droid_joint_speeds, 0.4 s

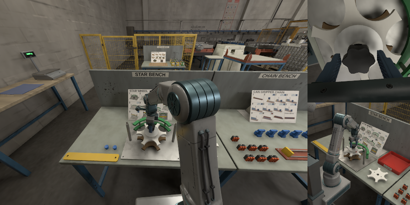R joints -14 19 2 107 0 53 -63, 507 128 155, 1 0 -100, 98 -19 0, 65. Torso joints 520. Base. Camera 12 144 689, 83 -6 -56, -7 -100 0

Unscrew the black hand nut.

[-0.29, 0.02, -0.34, -0.02, 0.13, 0.03, 1.88, 0.41, 0.000, 0.000, 0.000, 0.000]
